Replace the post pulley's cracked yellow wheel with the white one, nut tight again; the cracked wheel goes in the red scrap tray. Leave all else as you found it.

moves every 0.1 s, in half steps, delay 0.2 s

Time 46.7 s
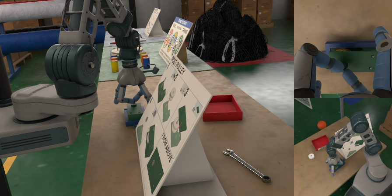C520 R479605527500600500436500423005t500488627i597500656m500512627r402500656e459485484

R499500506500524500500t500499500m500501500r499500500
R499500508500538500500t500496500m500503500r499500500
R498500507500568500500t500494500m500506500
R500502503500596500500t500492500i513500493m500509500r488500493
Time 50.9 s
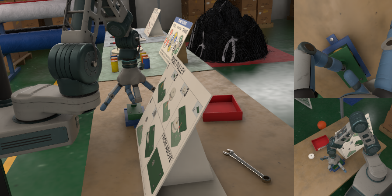C520 R479605527500600500534500406008t500487627i624500638m500514627r376500638e459484486

Rt500500499m500499499
Rt500502498i498500501m500497497r503500503
R500502500500476500500t500503498i495500504r506500505
R500500500500434500500i493500506r507500506
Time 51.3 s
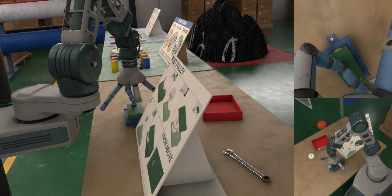C520 R479605527500600500534500406005t500487627i624500638m500511628r376500638e459484486

R500500500500404500500t500503498i493500505m500497497r507500505
R500500500500394500500i493500505m500496497r507500505
R500500500500392500500i493500505r507500505
R500500497500392500500i493500505m500496496r507500505
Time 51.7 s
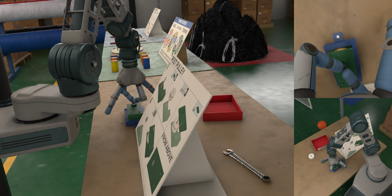C520 R479605527500600500575500434005t500488627i617500644m500512627r384500644e459484486

R500500497500392500500i493500505r507500505
R500500500500392500500i493500505r507500504
R500500500500392500500i493500504r507500504e499506496
R500500500500392500500i492500504r508500504
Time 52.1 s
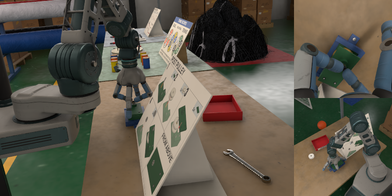C520 R478605527500600500600500508005t500488627i609500650m500512627r392500650e459484485

R500500500500392500500i494500503m500496497r507500504
R500500500498392501500i494500503r506500503
R500500500500392500500
R500500500500392500500
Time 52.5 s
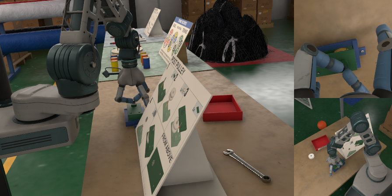C520 R478605527500600500564500577005t500488627i601500654m500512627r400500654e459484485

R500500500500392500500
R501502502500394500500
R501500502500394500500
R500500500499392498500
